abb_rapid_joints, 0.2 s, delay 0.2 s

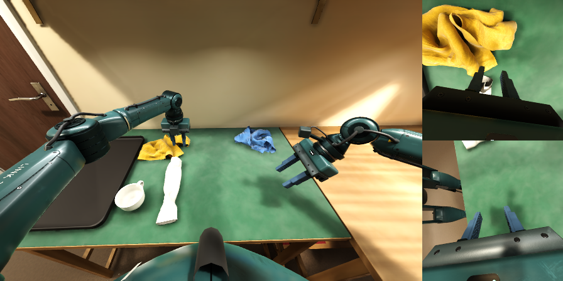R joints 87 75 -94 115 -65 63 -58, 388 -226 941, 0 57 -82, 100 0 -1, 50. L joints 82 13 -88 43 84 -85 -150, 622 148 876, 0 1 -100, -1 -100 -1, 36. Torso joints 376. Base. Head 0 40. Camera 114 0 1314, 77 0 -64, 0 -100 0
T_ROB_R: MoveAbsJ [86.7,75.0,-93.7,115.4,-64.5,63.1,-57.7], vmax, fine, tool0;
T_ROB_R: g_MoveTo 49.6;
T_ROB_L: MoveAbsJ [82.4,13.1,-87.5,43.3,83.8,-85.4,-150.0], vmax, fine, tool0;
T_ROB_L: g_MoveTo 35.8;
Set_torso [376.4];
Set_base [0.0,0.0,0.0];
Set_head [0.0,40.0];

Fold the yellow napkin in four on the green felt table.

T_ROB_L: MoveAbsJ [79.6,11.3,-87.9,40.3,82.3,-82.8,-151.0], vmax, fine, tool0;
